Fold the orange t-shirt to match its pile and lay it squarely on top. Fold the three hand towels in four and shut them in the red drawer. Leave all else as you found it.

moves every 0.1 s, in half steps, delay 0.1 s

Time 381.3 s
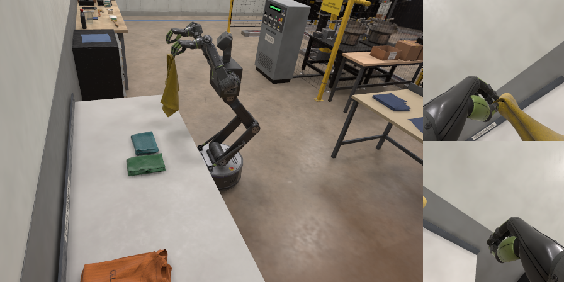C535 R436655758438577483426436479000t513544621i522551625m504551626r487551622l473553609e473651847 L452655702438577483574564521000t514457622i522441626m504444624r488449622l472447609e538684674

hold
hold
hold
hold
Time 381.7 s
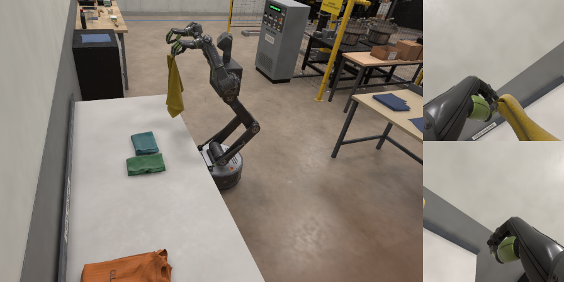C535 R436655758438577483426436479000t513543621i521551625m504551625r487551622l473553609e473651847 L452655702438577483574564521000t514457622i522441626m504444624r488449622l472447609e538684674

hold
hold
hold
hold
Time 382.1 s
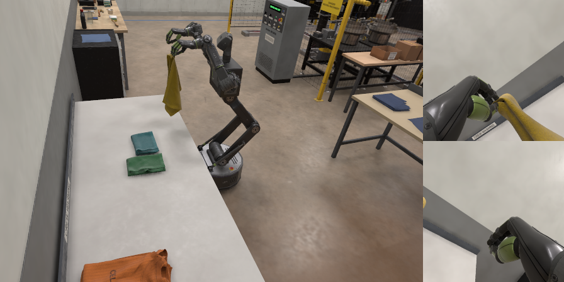C535 R436655758438577483426436479000t513543621i521551625m504551625r487551622l473553609e473651847 L452655702438577483574564521000t514457622i522441626m504444624r488449622l472447609e538684674

hold
hold
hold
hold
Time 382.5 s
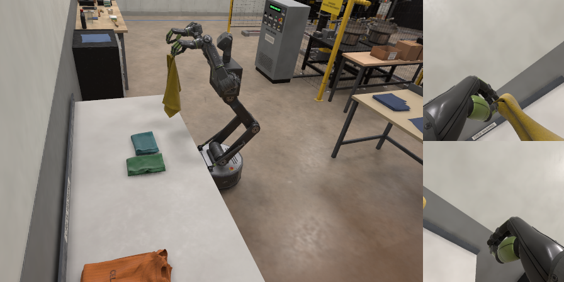C535 R436655758438577483426436479000t513543621i521551625m504551625r487551622l473553609e473651847 L452655702438577483574564521000t514457622i522441626m504444624r488449622l472447609e538684674

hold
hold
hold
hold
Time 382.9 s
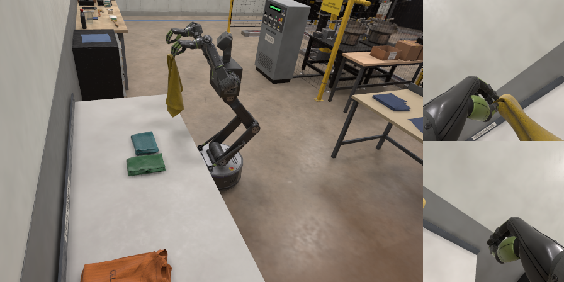C535 R436655758438577483426436479000t513543621i521551625m504551625r487551622l473553609e473651847 L452655702438577483574564521000t514457622i522441626m504444624r488449622l472447609e538684674

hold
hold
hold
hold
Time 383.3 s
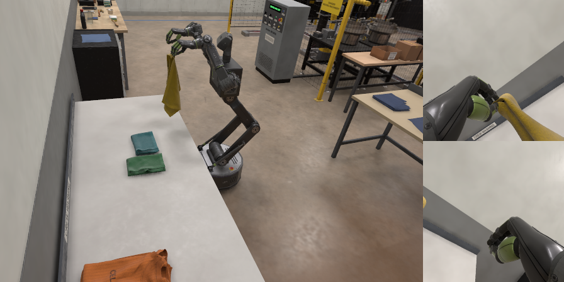C535 R436655758438577483426436479000t513543621i521551625m504551625r487551622l473553609e473651847 L452655702438577483574564521000t514457622i522441626m504444624r488449622l472447609e538684674

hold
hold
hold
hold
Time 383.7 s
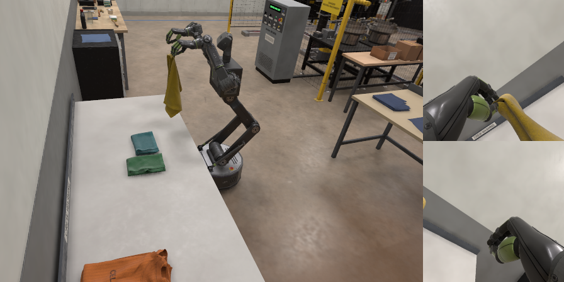C535 R436655758438577483426436479000t513543621i521551625m504551625r487551622l473553609e473651847 L452655702438577483574564521000t514457622i522441626m504444624r488449622l472447609e538684674

Rt499500500
hold
hold
hold
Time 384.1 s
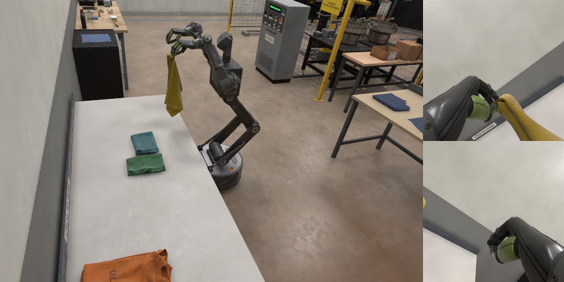C535 R436655758438577483426436479000t512543621i521551625m504551625r487551622l473553609e473651847 L452655702438577483574564521000t514457622i522441626m504444624r488449622l472447609e538684674

hold
hold
hold
hold
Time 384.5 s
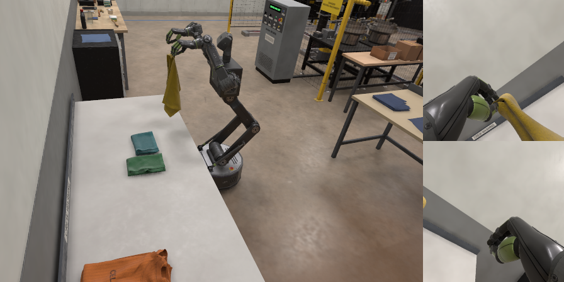C535 R436655758438577483426436479000t512543621i521551625m504551625r487551622l473553609e473651847 L452655702438577483574564521000t514457622i522441626m504444624r488449622l472447609e538684674

hold
hold
hold
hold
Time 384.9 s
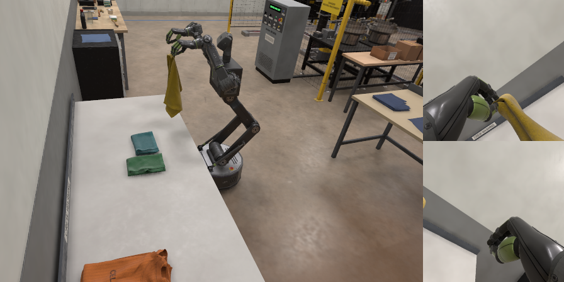C535 R436655758438577483426436479000t512543621i521551625m504551625r487551622l473553609e473651847 L452655702438577483574564521000t514457622i522441626m504444624r488449622l472447609e538684674

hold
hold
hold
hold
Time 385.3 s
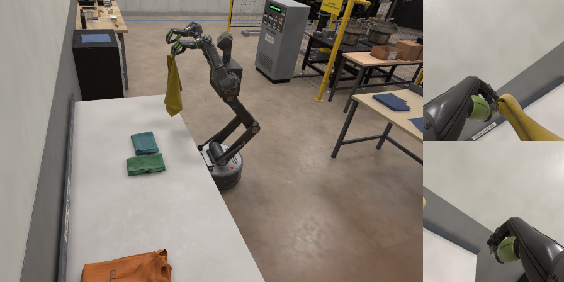C535 R436655758438577483426436479000t512543621i521551625m504551625r487551622l473553609e473651847 L452655702438577483574564521000t514457622i522441626m504444624r488449622l472447609e538684674

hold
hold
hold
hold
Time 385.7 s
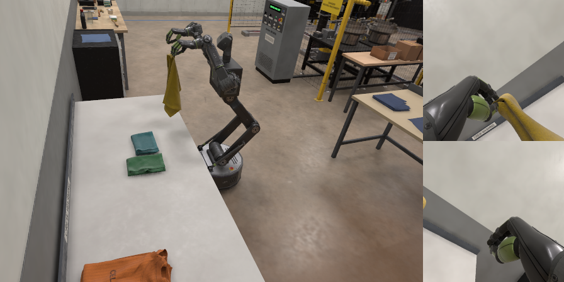C535 R436655758438577483426436479000t512543621i521551625m504551625r487551622l473553609e473651847 L452655702438577483574564521000t514457622i522441626m504444624r488449622l472447609e538684674

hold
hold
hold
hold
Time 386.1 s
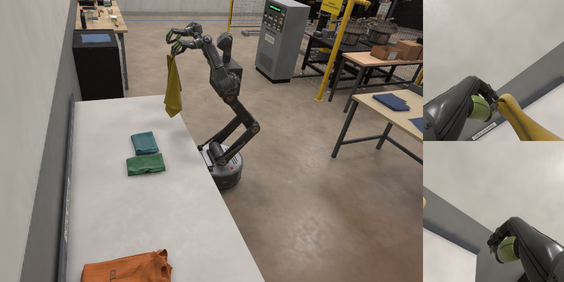C535 R436655758438577483426436479000t512543621i521551625m504551625r487551622l473553609e473651847 L452655702438577483574564521000t514457622i522441626m504444624r488449622l472447609e538684674

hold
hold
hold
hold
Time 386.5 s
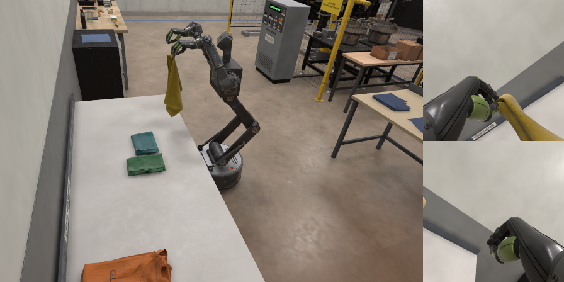C535 R436655758438577483426436479000t512543621i521551625m504551625r487551622l473553609e473651847 L452655702438577483574564521000t514457622i522441626m504444624r488449622l472447609e538684674

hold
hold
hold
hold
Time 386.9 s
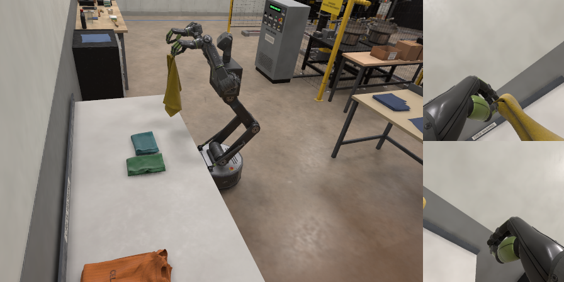C535 R436655758438577483426436479000t512543621i521551625m504551625r487551622l473553609e473651847 L452655702438577483574564521000t514457622i522441626m504444624r488449622l472447609e538684674

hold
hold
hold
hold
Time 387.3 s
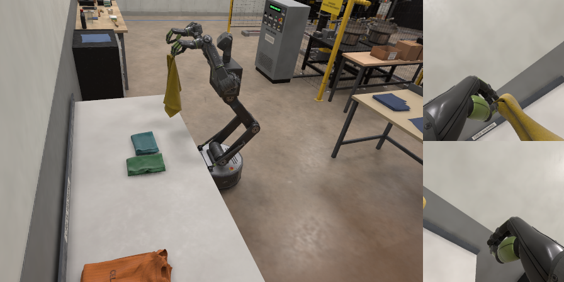C535 R436655758438577483426436479000t512543621i521551625m504551625r487551622l473553609e473651847 L452655702438577483574564521000t514457622i522441626m504444624r488449622l472447609e538684674

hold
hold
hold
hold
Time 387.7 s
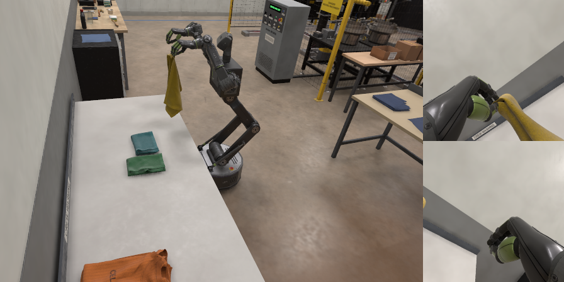C535 R436655758438577483426436479000t512543621i521551625m504551625r487551622l473553609e473651847 L452655702438577483574564521000t514457622i522441626m504444624r488449622l472447609e538684674

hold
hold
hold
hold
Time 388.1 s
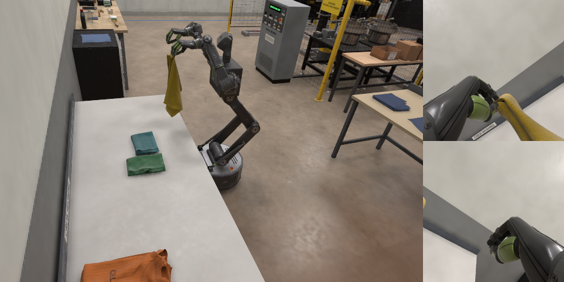C535 R436655758438577483426436479000t512543621i521551625m504551625r487551622l473553609e473651847 L452655702438577483574564521000t514457622i522441626m504444624r488449622l472447609e538684674

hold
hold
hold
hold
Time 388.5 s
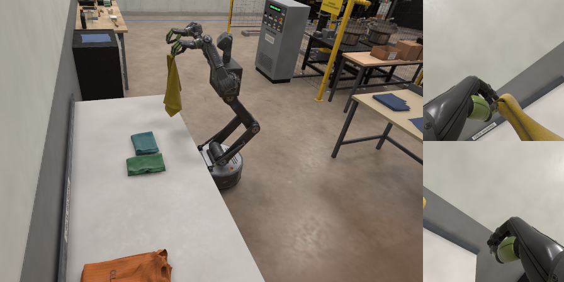C535 R436655758438577483426436479000t512543621i521551625m504551625r487551622l473553609e473651847 L452655702438577483574564521000t514457622i522441626m504444624r488449622l472447609e538684674

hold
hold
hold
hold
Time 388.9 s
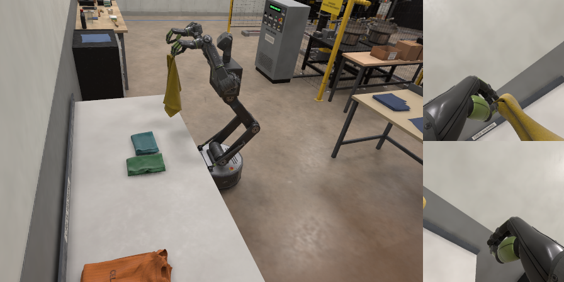C535 R436655758438577483426436479000t512543621i521551625m504551625r487551622l473553609e473651847 L452655702438577483574564521000t514457622i522441626m504444624r488449622l472447609e538684674

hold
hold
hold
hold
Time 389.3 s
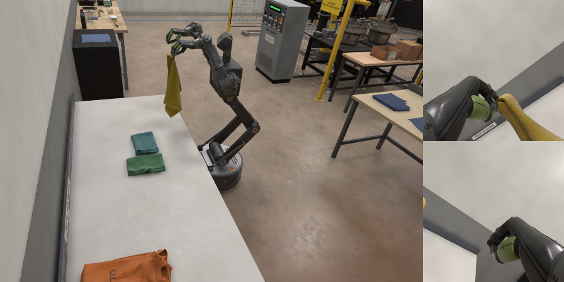C535 R436655758438577483426436479000t512543621i521551625m504551625r487551622l473553609e473651847 L452655702438577483574564521000t514457622i522441626m504444624r488449622l472447609e538684674

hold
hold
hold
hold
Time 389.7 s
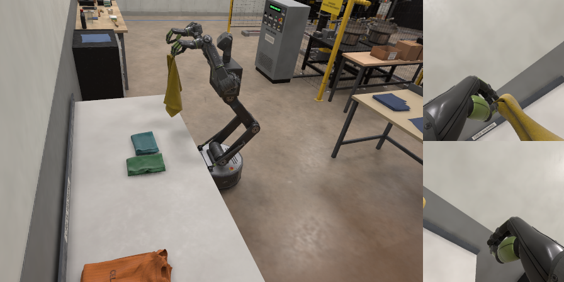C535 R436655758438577483426436479000t512543621i521551625m504551625r487551622l473553609e473651847 L452655702438577483574564521000t514457622i522441626m504444624r488449622l472447609e538684674

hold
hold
R499504512498496496500 L499496503500504500500
R493512523496490491500t500498501i500499500m500501500r500501500l500501500 L497496503500510500500
R487524536494484485500t500493501i500503500m500504500r500504500l500505500 L493496503500516500500
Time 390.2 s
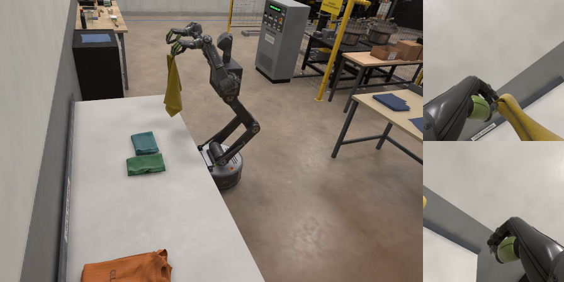C535 R436655759440578481425437478000t512543621i521551625m504551625r487551622l473553609e473652848 L451655702438577484574564519000t514457622i522441626m504444624r488449622l472447609e538684674

R484532544490482482500t499487501i500511501m500507499r500507499l498509500 L489498505500520500500
R485534546489480481500t500487501i500508500m500510500r500507499l500508500 L489496505501522502500
R486536543490478478500t500491501i500508500m500509500r500509500l500507500 L491496504499522503500
R487538541490478478500t501494501i500506500m500508501r500508501l501507500 L493496503498522501500
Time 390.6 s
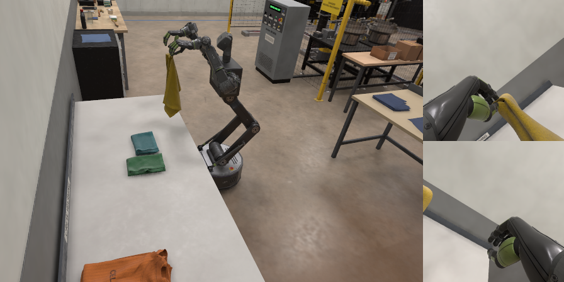C535 R433663767454583468421446471013t512531623i521559626m504560625r487558621l472561609e465659861 L449654702436577494576564508000t515457622i522441626m504444624r488449622l472447609e538687673

R486540539491480480500t501494501i500508500m500507500r500509501l500508500e480550563 L493496503500522500500
R487542536489480481500t502496501 L490498507501522502500
R487544536489480481500t501495501i500506500m500505500r500506500l500506500 L491496508501522502500
R487546536489482479500t501497500 L491496508500524500500
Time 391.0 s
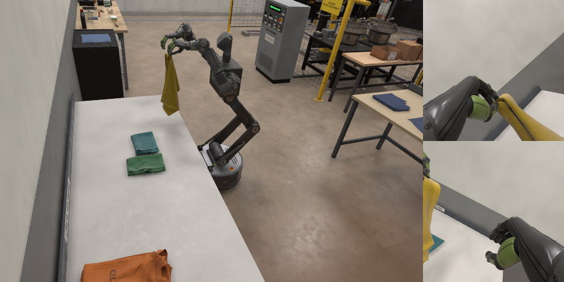C535 R430673774474586457419456462028t513525624i521567625m504568625r487568622l472570609e460670874 L446654703435576504576565495000t515457622i522441626m504444624r488449622l472447609e538690672

R489548533486488478500t501496500i500504500m500504500r500504500l500505500 L491496508500524500500
R490552533481494478500m500503500 L491498508500522500500
R493556534480498478500t501497501i500504500m500504500r500504500l500504500 L491498510500522500500
R493560534479498477500e511554554 L490498513500524500500
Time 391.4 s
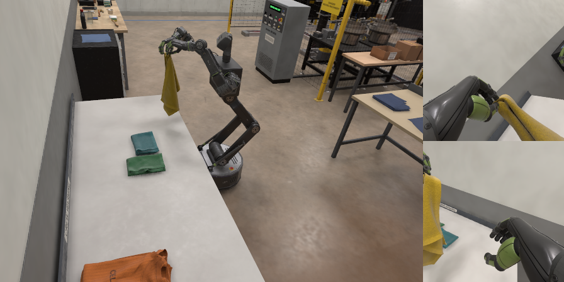C535 R429682780489584447416464460036t514521624i521572625m504572625r487572622l472575609e458683885 L444654705437577513575564484000t515457622i522441626m504444624r488449622l472447609e535691672

R493564534477498477500t500497500i500504500m500504500r500504500l500504500 L488496512501524502500
R493564529480500478500 L488498512501524502500
R494562527480500478500t500496500i500504500m500504500r500504500l500504500 L490498511500524500500
R495558519480500478500 L490498511500522500500
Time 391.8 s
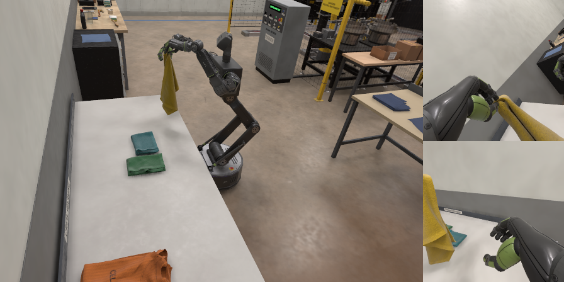C535 R427697786505574433410474464044t515518624i521576626m504577626r487577622l472579609e460696897 L441654708441576526570565469000t516457622i522441626m504444624r488449622l472447609e530693673

R496556515478500479500t500496500i500503500m500503500r500503500l500503500 L492496512500522500500e474496511
R498552510478504484500 L492498512500520500500e479494511
R501550506476510486500i500502500m500502500r500502500l500502500 L494498511501518502500
R504548505475514489500 L494498511501516502500
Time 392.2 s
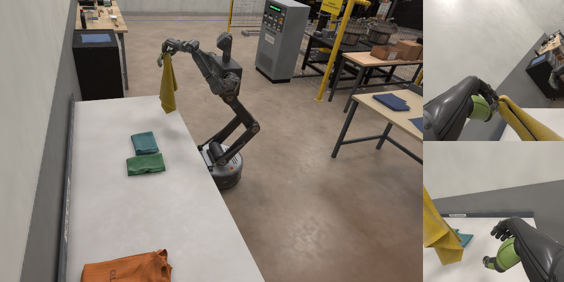C535 R426709789513561422406482470051t514514624i521579626m504580626r487580622l472583609e464705904 L439654710446576535564565458000t516457622i522441626m504445624r488449622l472447609e525692676

R503546503474516492500t501498500i500502500m500502500r500502500l501502500 L493496510503514501500
R504546500475516493500 L493498510502514499500
R504546500475516493500t500498500i500502500m500502500r500502500 L493498510500516500500
R505544498474516492500l500501500 L494498511501516502500
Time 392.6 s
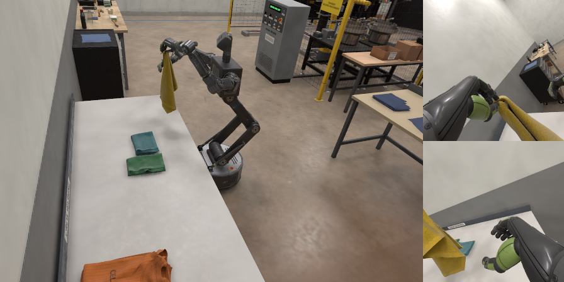C535 R427718788508546412403484482054t515512624i521581626m504582626r487582622l473585609e467713908 L437654712449576541559565453000t516457622i522441626m504445624r488449622l472447609e520692678

R505542496474516492500t500498500i500502500m500502500r500502500 L494498511501514502500
R506542493475516493500l500501500 L494498511500514500500
R508540492475516493500t500498500i500502500m500502500r500502500l500502500e500556491 L495498509500514500500
R509536490474516492500e499560483 L496498511501514502500
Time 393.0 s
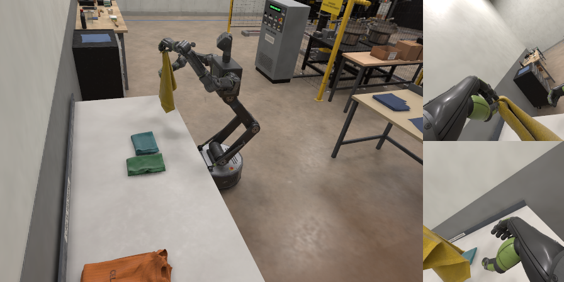C535 R427728787499527404401489498058t515510624i521583626m504584626r487584622l473586609e468725908 L435654715454575547552566446000t517457622i522441626m504445624r488449622l472447609e515691681

R510534487473516492500t500498500i500502500m500502500r500502500l500502500e502578475 L496498511501514502500
R510534483473518494500e507596466 L496498511503514501500
R510532483475516493500t500498500i500502500r500502500e514598461 L496496511503514501500
R511526484480512494500e516584462 L499498507500512500500
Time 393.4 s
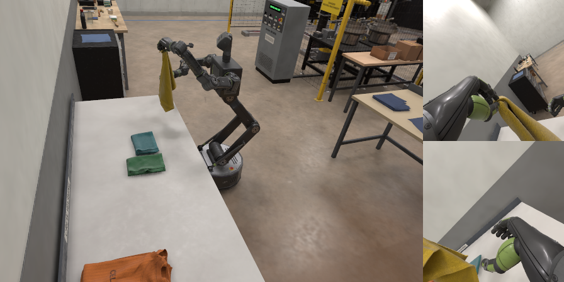C535 R428734784489510401401495510062t515509624i521585626m504586625r487586622l472589609e469741903 L434654717458574552546567442000t517457622i522441626m504445624r488449622l472447609e511690684

R508518488487510495500e515562469 L501498506500508500500
R504506494493506499500 L502496504500504500500
hold
hold
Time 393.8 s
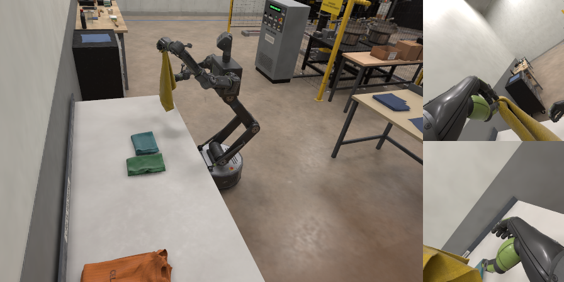C535 R429738782482500402402500518064t515507624i521586626m504586625r487587622l473589609e472755897 L433654718462574555543567439000t517457622i522441626m504445624r488449622l472447609e508689687

hold
hold
hold
R503498497 L504498500
